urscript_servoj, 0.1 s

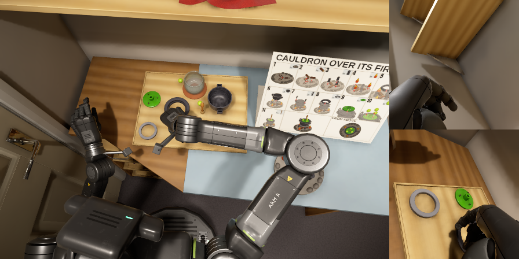R joints 121 40 -105 121 76 -57 48, 463 -66 73, 2 -5 -100, 78 63 -2, 57, tips 15 -2 124, 15 95 125, 6 44 74, -10 40 66, -22 39 59. L joints 17 14 -21 133 -59 -47 52, 522 214 153, 93 26 -24, -23 -9 -97, 22, tips 15 -21 124, 15 -72 125, 7 -43 74, -10 -40 66, -22 -39 60. Torso joints 186. Base. Camera 120 -179 927, 37 4 -93, 1 -100 -4
servoj([2.1132, 0.7046, -1.8285, 2.1076, 1.3209, -0.9915, 0.8368]) # right
rq_move(103) # right
set_thumb([0.015, -0.002, 0.124]) # right
set_index([0.015, 0.095, 0.125]) # right
set_middle([0.006, 0.044, 0.074]) # right
set_ring([-0.010, 0.040, 0.066]) # right
set_little([-0.022, 0.039, 0.059]) # right
servoj([0.2990, 0.2473, -0.3634, 2.3290, -1.0223, -0.8242, 0.9146]) # left
rq_move(197) # left
set_thumb([0.015, -0.021, 0.124]) # left
set_index([0.015, -0.072, 0.125]) # left
set_middle([0.007, -0.043, 0.074]) # left
set_ring([-0.010, -0.040, 0.066]) # left
set_little([-0.022, -0.039, 0.060]) # left
set_torso([0.186])
set_base([0.000, 0.000, 0.0000])

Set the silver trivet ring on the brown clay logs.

servoj([2.0774, 0.5450, -1.8079, 1.9998, 1.2977, -0.9790, 0.9230]) # right
set_index([0.015, 0.096, 0.125]) # right
set_little([-0.021, 0.040, 0.059]) # right
servoj([0.2987, 0.2486, -0.3627, 2.3307, -1.0208, -0.8234, 0.9147]) # left
rq_move(196) # left
set_thumb([0.015, -0.022, 0.124]) # left
set_ring([-0.010, -0.040, 0.065]) # left
set_little([-0.021, -0.039, 0.059]) # left
set_base([0.000, 0.000, 0.0002])
